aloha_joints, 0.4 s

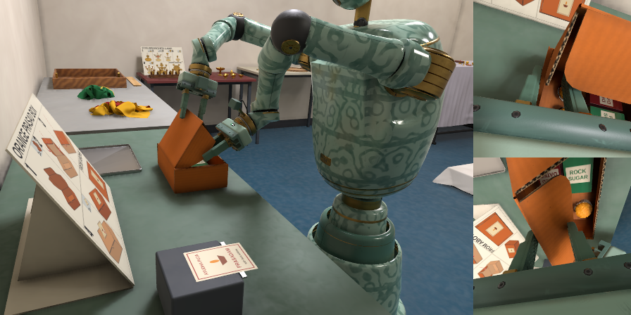R joints 125 44 -118 108 115 -55 -24, 544 -137 173, 26 38 -89, -95 -8 -31, 44. L joints 120 -11 -133 108 -165 99 115, 533 -4 102, 86 12 -50, 15 -99 3, 30. Torso joints 249. Base. Camera 747 902 428, -30 -89 -34, -95 30 4
[2.091, -0.186, -2.328, 1.880, -2.878, 1.725, 2.005, 0.27, 2.178, 0.766, -2.062, 1.894, 2.008, -0.953, -0.418, 0.40, 0.249, 0.000, 0.000, 0.000]

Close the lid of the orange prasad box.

[2.159, -0.246, -2.332, 2.054, -2.868, 1.834, 2.118, 0.27, 2.172, 0.764, -2.062, 1.891, 2.005, -0.948, -0.418, 0.39, 0.250, 0.000, 0.000, 0.000]
